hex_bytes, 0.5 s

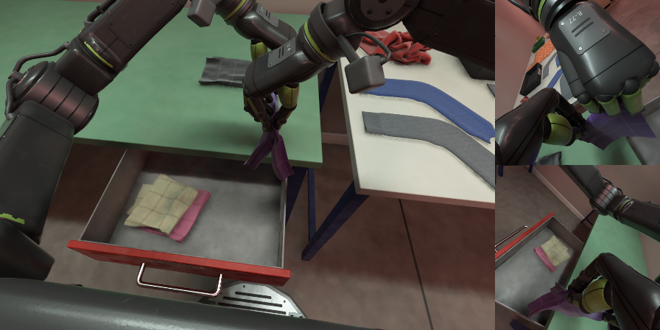R 36 294 287, 6 100 7, -99 5 12, 0, tips 15 34 125, 22 48 125, 5 51 126, -13 47 122, -28 49 109. L 50 296 386, 6 100 -1, -99 6 12, 0, tips 14 -37 126, 21 -52 126, 4 -51 126, -13 -47 122, -28 -49 109. Base. Head 7 56. Camera 1295, 0 83 56, 100 0 0

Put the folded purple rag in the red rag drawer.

A2469685889C8067FAFFF800800800800800800800800800800800800800800800A0969488989D7FE7F8FFF800800800800800800800800800800800800800800800800800800800800
